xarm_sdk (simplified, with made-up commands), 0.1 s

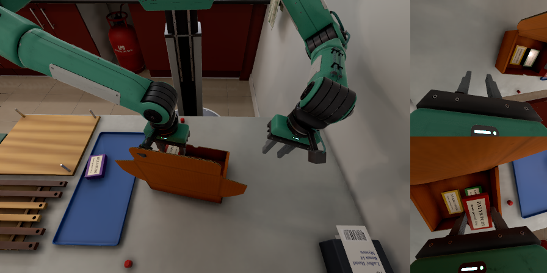R 558 -34 120, -1 0 -100, -28 -96 1, 55. L 602 259 160, -6 -20 -98, -26 -95 20, 35. Base. Camera 868 49 619, -58 4 -81, 6 100 0
right.set_servo_cartesian([558.1, -34.1, 119.9, 179.7, 0.6, -16.3])
right.set_gripper_position(424)
left.set_servo_cartesian([601.8, 259.3, 160.3, 168.3, 0.2, -15.1])
left.set_gripper_position(271)
base.move(0.0, 0.0, 0.0)

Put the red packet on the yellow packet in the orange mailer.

right.set_servo_cartesian([578.6, 22.2, 116.9, 179.9, 0.5, -16.3])
right.set_gripper_position(401)
left.set_servo_cartesian([601.5, 259.5, 160.1, 168.2, 0.2, -15.1])
base.move(-0.1, 0.0, 0.0)
